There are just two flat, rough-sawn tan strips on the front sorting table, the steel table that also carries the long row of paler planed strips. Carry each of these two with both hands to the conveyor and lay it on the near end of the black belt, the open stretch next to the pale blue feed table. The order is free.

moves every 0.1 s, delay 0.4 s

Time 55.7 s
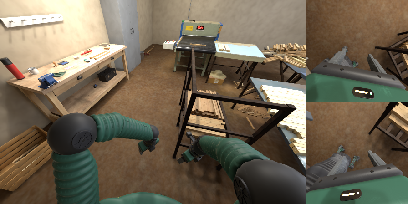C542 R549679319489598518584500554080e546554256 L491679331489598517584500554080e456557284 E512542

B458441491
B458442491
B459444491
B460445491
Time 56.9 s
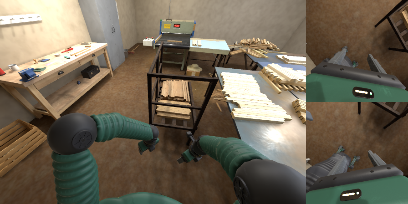C542 R549679319489598518584500554080e545554256 L490679332488598517584500554080e455557284 E512542

B475466495
B478469495
B480472496
B483476496
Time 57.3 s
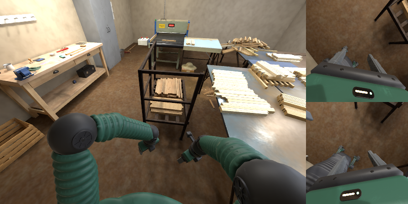C542 R549679319489598518584500554080e544554257 L490679332488598517584500554080e455557285 E512542

B486480497
B488484498
B491487498
B494491498
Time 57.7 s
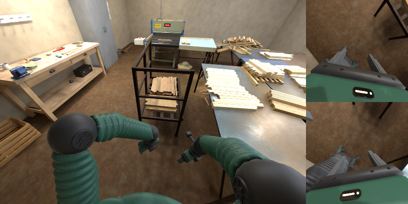C542 R549679319489598518584500554080e544554257 L490679332488598517584500554080e455557285 E512542

B496496499
hold
hold
hold
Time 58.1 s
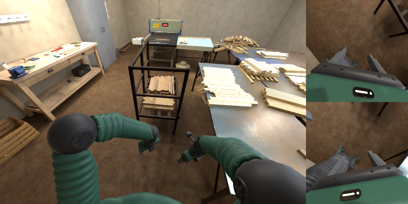C542 R549679319489598518584500554080e544554257 L490679332488598517584500554080e454557285 E512542

hold
hold
hold
B500497500
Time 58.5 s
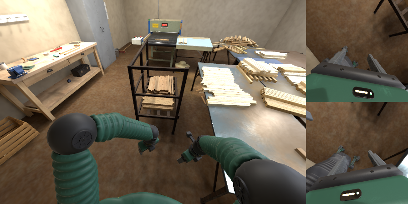C542 R549679319489598518584500554080e545554257 L490679332489598517584500554080e455557285 E512542

B500492500
B500486500
B499480500
B499474500
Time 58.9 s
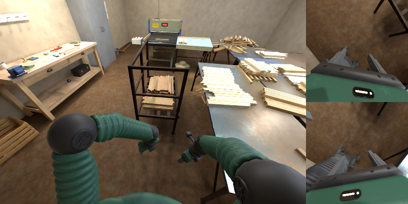C542 R549679319489598518584500554080e545554256 L491679331489598517584500554080e455557284 E512542

B500468500
B499463501
B499458501
B499453500
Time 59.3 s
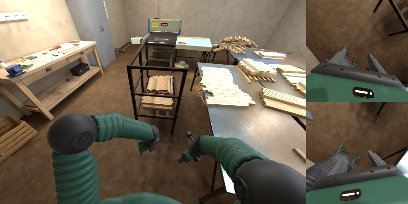C542 R550679319489598517584500554080e547554256 L492679331489598517584500554080e457557284 E512542

B499449500
B499445500
B499441500
B499437501
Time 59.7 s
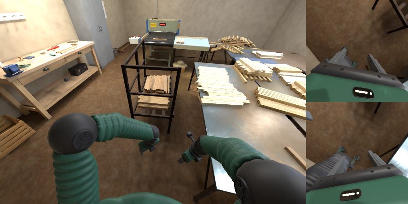C542 R550679319489598518584500554080e547554256 L492679331489598517584500554080e457557284 E512542

B499435501
B498433500
B498431500
B499430501
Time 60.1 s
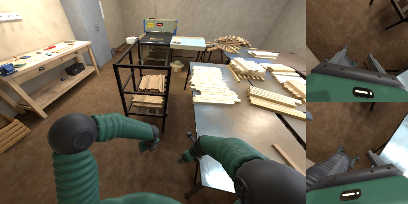C542 R550679319489598518584500554080e547554256 L492679331489598517584500554080e457557284 E512542

B499429501
B498429500
B498429500
B499430501
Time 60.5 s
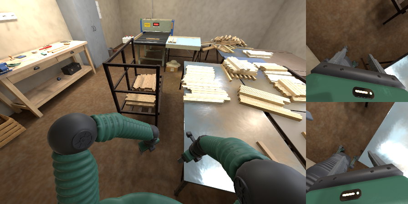C542 R550679319489598518584500554080e546554256 L491679331489598517584500554080e456557284 E512542

B499432501
B499434500
B499436500
B499439500
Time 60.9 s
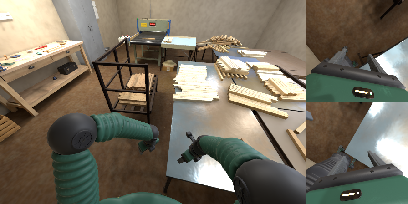C542 R549679319489598518584500554080e545554256 L491679331489598517584500554080e455557284 E512542

B498442500
B498446501
B499450501
B500455500
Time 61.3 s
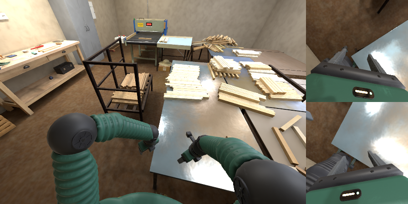C542 R549679319489598518584500554080e545554256 L490679331489598517584500554080e455557284 E512542

B499460500
B499465500
B500470500
B500476500
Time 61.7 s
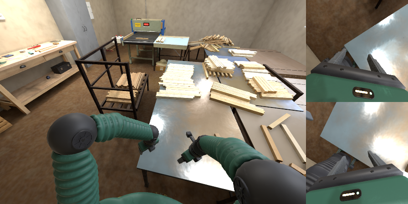C542 R549679319489598518584500554080e547554256 L490679332488598517584500554080e457557284 E512542

B499482500
B499488500
B500494500
B502496496
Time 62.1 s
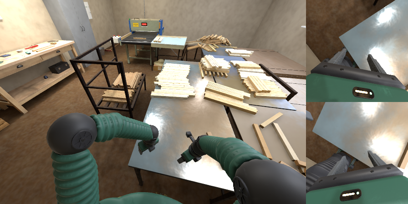C542 R548679319489598518584500554080e544554257 L490679332488598517584500554080e454557285 E512542

B506490486
B511480472
B516469458
B519461447
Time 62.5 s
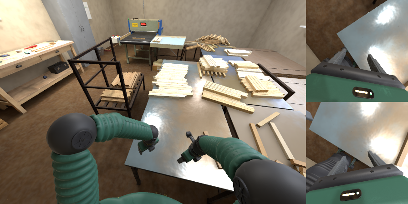C542 R548679319489598518584500554080e543554257 L490679332488598517584500554080e454557285 E512542

B522455438
B524451432
B525449430
B524450430
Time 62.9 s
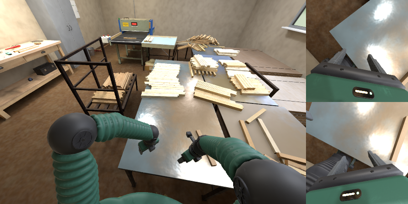C542 R552679319490598518584499554080e550554256 L493679331490598517584499554080e460557284 E512542

B523452433
B521457440
B518464450
B514473461
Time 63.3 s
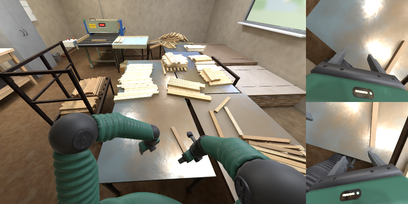C542 R550679318489598518584500554080e546554256 L492679331489598517584500554080e456557284 E512542

B510482475
B504492489
hold
hold
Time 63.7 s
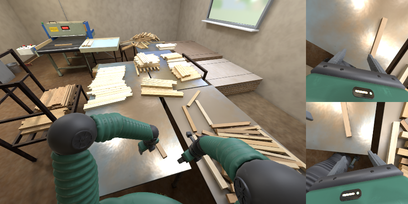C542 R548680319488598518584500554080e543554256 L490679331488598517584501554080e453557284 E512542

hold
hold
hold
hold
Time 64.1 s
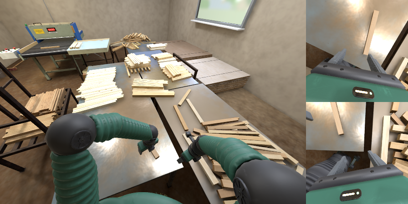C542 R547680319488598518584500554080e542554256 L489679331488598517584501554080e453557284 E512542

hold
hold
hold
hold
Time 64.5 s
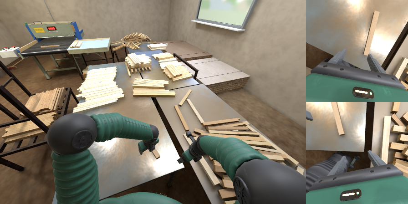C542 R549679319489598518584500554080e546554256 L491679331489598517584500554080e456557284 E512542

R490502506 L497502512
R479505513 L494505526
R470508519 L490509538
R466511522e488512520 L488511544
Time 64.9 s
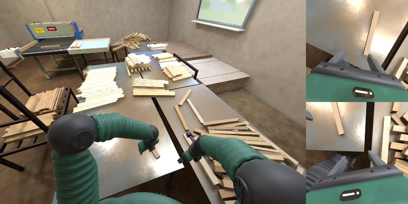C542 R549679319489598518584500554080e545554256 L491679331489598517584500554080e455557284 E512542

R464512523e493514522 L488512546
R464512523e495515522 L488513546
R465514522e494517523 L489514545
R465516522e494519524 L489515545
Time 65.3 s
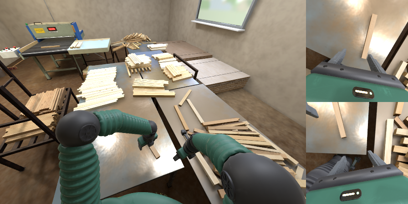C542 R543681323489598518584500554080e541556261 L489681339489598517584500554080e453562292 E512542

R466517522e494521525 L490517544
R467519521e494524525 L490520543
R468523520e493527525 L491524541
R471527518e491530525 L492527538
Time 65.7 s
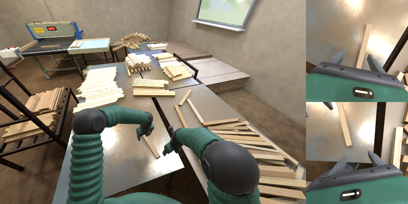C542 R526688334489598517584500554080e538563270 L484688361489598516584501554080e451573303 E512542

R477530515e493531524 L494529532
R483531511e496530521 L495530523
R490526506 L498526513
R496519502 L500519506
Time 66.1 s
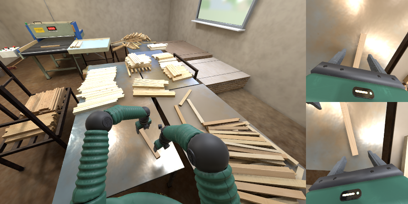C542 R512697344489598517584500554080e534573281 L479698380489598516584501554080e450588314 E512542

R500509499 L501509501
hold
hold
hold
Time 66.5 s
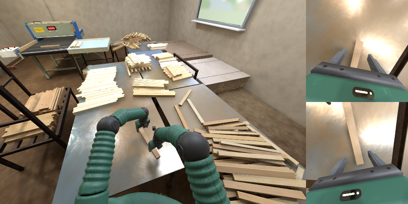C542 R504711348489598517584500554080e532585288 L477711390489598516584501554080e452603320 E512542

hold
hold
R502498499
hold
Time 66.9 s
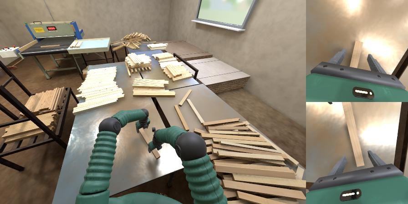C542 R503714349489598518584500554080e531587290 L477714391489598517584500554080e453605321 E512542

hold
R501499499
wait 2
R501511499500500500490 L501511498500501500490
R501524499500500501482 L502524498500501500482
R501530499 L502529499
R501528500500500500492 L502527500501500500492
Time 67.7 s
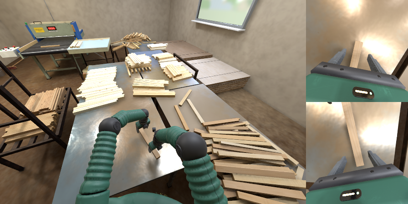C542 R504714349489598518584500554080e531587290 L477714391489598517584500554080e453605321 E512542

R501521499 L501521499
R500513499 L500513498
R501506498 L500506498
R501501499
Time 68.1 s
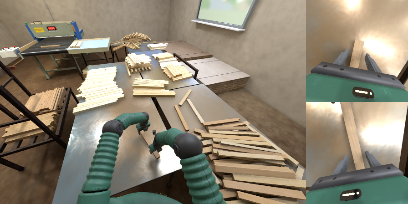C542 R504724349488598517584501554056e531593293 L477724391489598517585500553055e454611322 E512542

hold
R500498499500500500460 L501497499500500500460
R500498499500500500460 L501497499500500500460
R501499499501500500460 L500498499500500500460
